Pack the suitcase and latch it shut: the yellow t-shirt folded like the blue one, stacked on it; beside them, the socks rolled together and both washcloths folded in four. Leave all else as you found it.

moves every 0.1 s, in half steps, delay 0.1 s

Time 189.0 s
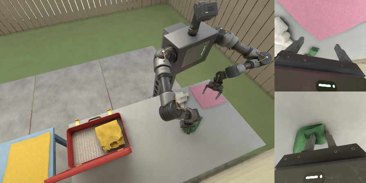C555 R598785351510600500400510499034e546676338 L659763417481593468585500448104e733685448

R504502501
R504502499502500502493
R506504499502500500500
R504504499500500500493
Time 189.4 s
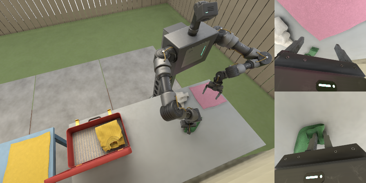C555 R599785351509600500400509499020e547676338 L659763417481593468585500448104e733685448

R506504501
R504504501500500500494
R506504499
R504504499500500500495
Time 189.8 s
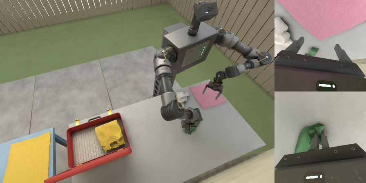C555 R600785351509600500400509499009e548676338 L659763417481593468585500448104e733685448

R506504499500500502495
hold
R504502501500500500500
R502504500
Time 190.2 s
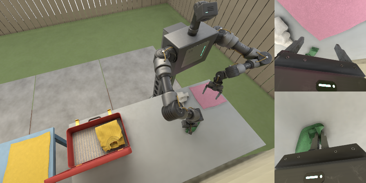C555 R601785351508600500400508499007e550676338 L659763417481593468585500448104e733685448

hold
hold
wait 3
R500500500500498502500
R500496500499496506500
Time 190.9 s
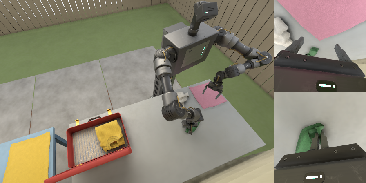C555 R601785351509600500400509499007e550676338 L659763417481593468585500448104e733685448

R502490502500494510500
R506484503500492512500
R507476503499490514500
R507474503499488516500
